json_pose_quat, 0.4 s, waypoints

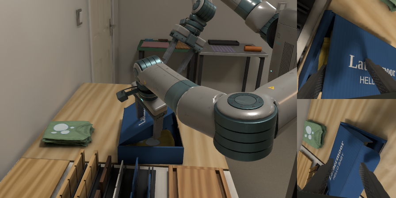R 508 -77 248, 45 21 -87, -83 -25 -50, 62. L 574 112 113, 1 -48 -88, 60 -70 39, 90. Base. Camera 540 980 557, 4 -93 -37, -100 -5 3
{"right": {"position": [0.508, -0.077, 0.248], "rotation": [0.227, -0.782, 0.567, -0.124], "gripper": 0.062}, "left": {"position": [0.574, 0.112, 0.113], "rotation": [0.238, 0.918, 0.309, -0.073], "gripper": 0.090}, "base": [0.000, 0.000, 0.000]}

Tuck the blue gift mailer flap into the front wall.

{"right": {"position": [0.479, 0.011, 0.237], "rotation": [0.219, -0.715, 0.638, -0.185], "gripper": 0.056}, "left": {"position": [0.574, 0.113, 0.111], "rotation": [0.234, 0.919, 0.309, -0.074]}}
